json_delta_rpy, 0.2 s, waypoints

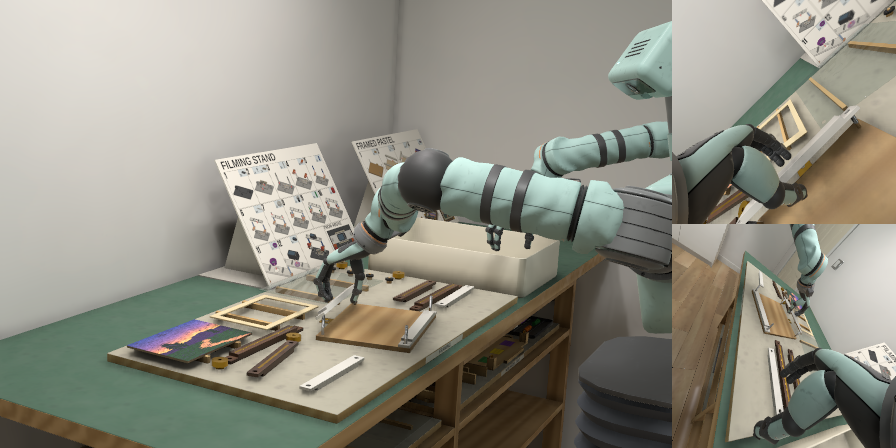R 456 -292 132, 0 1 -100, 64 77 0, 60, tips 13 3 105, 17 76 106, 4 76 105. L 654 63 68, -1 1 -100, -97 -23 0, 35, tips 13 -16 105, 17 -63 106, 4 -63 105. Base. Camera -177 1552 560, 48 -85 -20, -86 -50 4

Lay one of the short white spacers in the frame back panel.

{"right": {"position": {"x": 0.3, "y": 0.1, "z": -0.2}, "rotation": {"roll": -0.1, "pitch": 0.0, "yaw": 0.0}, "thumb": {"thumb_x": 0.0, "thumb_y": -0.2, "thumb_z": 0.0}, "index": {"index_x": 0.1, "index_y": -0.4, "index_z": -0.8}, "middle": {"middle_x": 0.0, "middle_y": 0.2, "middle_z": 0.0}}, "left": {"position": {"x": 0.4, "y": 0.2, "z": 7.6}, "rotation": {"roll": 0.1, "pitch": 0.1, "yaw": 0.0}, "grip": 0.45, "thumb": {"thumb_x": 0.1, "thumb_y": 0.9, "thumb_z": 0.0}, "index": {"index_x": 0.0, "index_y": -0.5, "index_z": 0.0}, "middle": {"middle_x": 0.0, "middle_y": -0.5, "middle_z": 0.0}}, "base": {"forward": -0.1, "left": -0.1, "turn_left": 0.0}}
